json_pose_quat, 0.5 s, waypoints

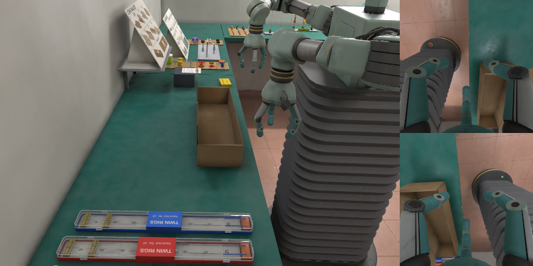R 352 -290 989, 0 0 -100, -86 51 0, 74, tips 0 -45 147, 39 23 147, -39 22 146. L 353 286 994, 0 1 -100, 86 50 1, 75, tips 0 45 147, 39 -23 146, -39 -23 146. Base. Camera 546 1085 1436, 2 -86 -50, -100 -4 2
{"right": {"position": [0.352, -0.290, 0.989], "rotation": [0.002, -0.497, 0.868, 0.001], "gripper": 0.074, "thumb": [0.000, -0.045, 0.147], "index": [0.039, 0.023, 0.147], "middle": [-0.039, 0.022, 0.146]}, "left": {"position": [0.353, 0.286, 0.994], "rotation": [0.002, -0.499, -0.867, -0.006], "gripper": 0.075, "thumb": [0.000, 0.045, 0.147], "index": [0.039, -0.023, 0.146], "middle": [-0.039, -0.023, 0.146]}, "base": [0.000, 0.000, 0.000]}

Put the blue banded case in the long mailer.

{"right": {"position": [0.356, -0.280, 0.990], "rotation": [0.000, -0.502, 0.865, -0.002]}, "left": {"position": [0.356, 0.296, 0.989], "rotation": [0.001, -0.496, -0.868, 0.001], "gripper": 0.074, "thumb": [0.000, 0.045, 0.146], "index": [0.039, -0.023, 0.147], "middle": [-0.038, -0.022, 0.147]}, "base": [0.028, 0.065, -0.149]}
